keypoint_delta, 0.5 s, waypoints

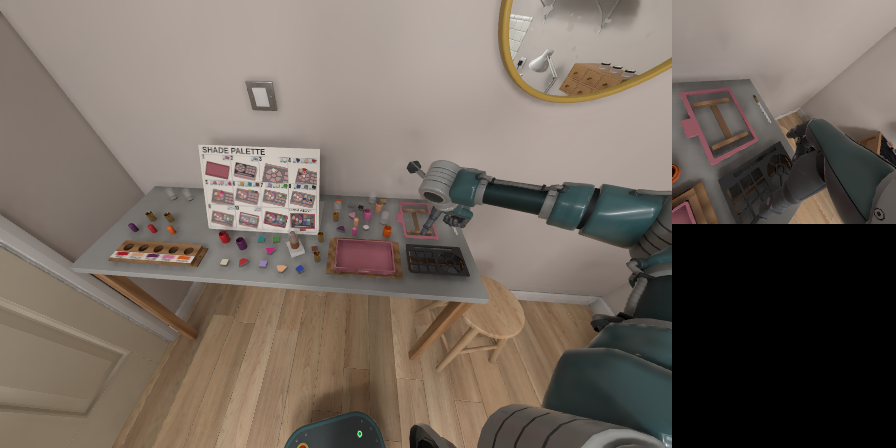R 302 478 450, -3 100 1, 90 2 43, 72, tips 15 -12 123, 16 105 124, 6 43 74, -9 40 67, -21 39 59. Base. Camera 629, 0 72 69, 100 0 0

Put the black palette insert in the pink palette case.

R523519484497500500509499495t500500500i500500500m500500500r500500500l500500500 B500500500
